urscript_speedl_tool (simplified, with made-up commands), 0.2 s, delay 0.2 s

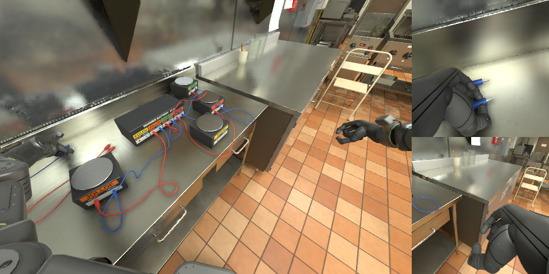R 441 355 356, -47 84 29, 50 -2 87, 10, tips 14 24 91, 14 56 92, 5 37 62, -8 34 55, -18 33 50. L -664 565 469, 25 89 38, 89 -5 -46, 2, tips 14 -28 90, 15 -47 91, 5 -36 61, -8 -34 55, -18 -33 50. Base. Head 10 45. Camera 564, 0 71 71, 100 0 0

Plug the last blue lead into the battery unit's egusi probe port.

right: speedl(in_tool([0.000, 0.000, 0.000, 0.00, 0.00, 0.00]), a=5)
right: rq_move(223)
right: set_thumb([0.000, 0.000, 0.000])
right: set_index([0.000, 0.000, 0.000])
right: set_middle([0.000, 0.000, 0.000])
right: set_ring([0.000, 0.000, 0.000])
right: set_little([0.000, 0.000, 0.000])
left: speedl(in_tool([0.026, 0.003, -0.022, 0.00, 0.00, 0.00]), a=5)
left: rq_move(255)
left: set_thumb([0.001, -0.008, 0.003])
left: set_index([0.001, 0.009, 0.002])
left: set_middle([0.000, -0.001, -0.005])
left: set_ring([0.000, 0.000, -0.007])
left: set_little([0.002, 0.000, -0.007])
set_base([0.000, 0.000, 0.00])
set_head([0.00, 0.00])
